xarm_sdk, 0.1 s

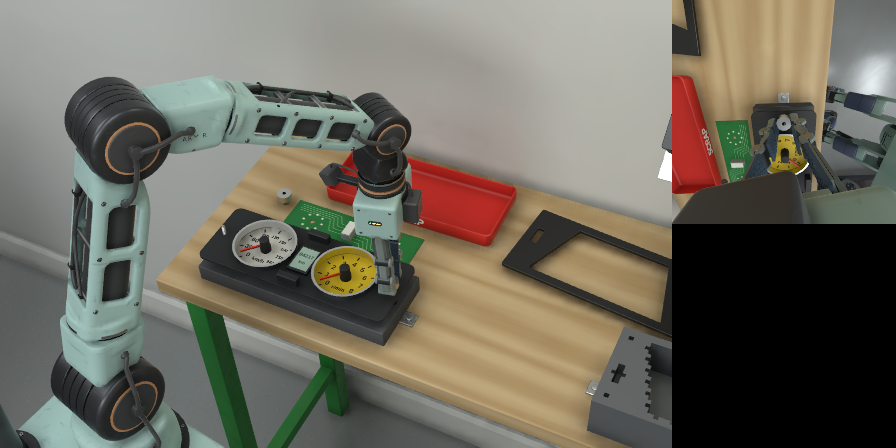R 433 -148 61, 0 0 -100, -93 -36 0, 22. Base. Camera -358 -755 1163, 53 47 -70, 59 -80 -9
arm.set_servo_cartesian([433.4, -148.2, 60.8, 179.8, 0.0, -69.1])
arm.set_gripper_position(136)
base.move(0.0, 0.0, 0.0)

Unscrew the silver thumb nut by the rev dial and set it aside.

arm.set_servo_cartesian([434.3, -148.9, 60.8, 179.8, 0.0, -41.6])
arm.set_gripper_position(75)
base.move(-0.1, 0.3, 0.0)
